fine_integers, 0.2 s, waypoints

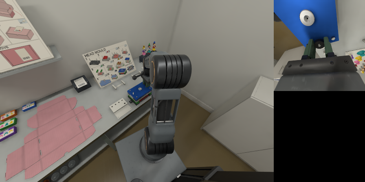R 435 -170 100, 0 0 -100, 100 5 0, 28. Base. Head -27 49. Camera 9 131 611, 58 -30 -76, -45 -89 0
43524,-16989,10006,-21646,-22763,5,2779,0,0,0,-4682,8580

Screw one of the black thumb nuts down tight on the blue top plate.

43524,-16987,10000,-26436,-16965,3,0,0,0,-2,-4678,8579
